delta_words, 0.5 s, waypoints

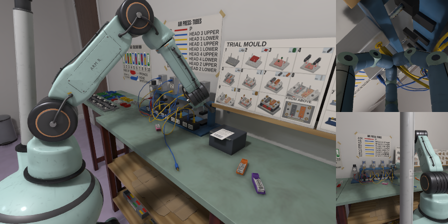R 145 276 950, 14 36 92, -94 34 0, 1, tips 0 -6 130, 8 4 133, -9 4 133. Base. Camera 438, -1 34 94, 100 2 0

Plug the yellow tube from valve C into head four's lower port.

R right 10 away 8 tipaway 0 close 1t500507496i486493489m513494490 B500500500
